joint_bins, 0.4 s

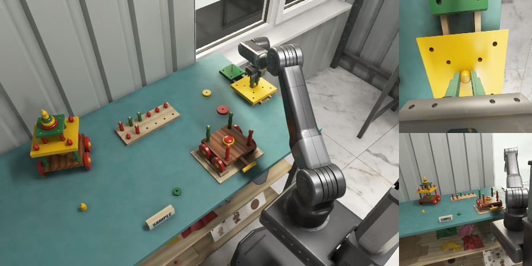R joints 26 66 43 0 71 -23, 658 -367 51, 0 0 -100, -5 -100 0, 21. Torso joints 446. Base. Camera -104 663 1131, 49 -43 -76, -66 -75 0

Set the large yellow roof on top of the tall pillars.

127 111 121 128 152 129 20 128 128 128 128
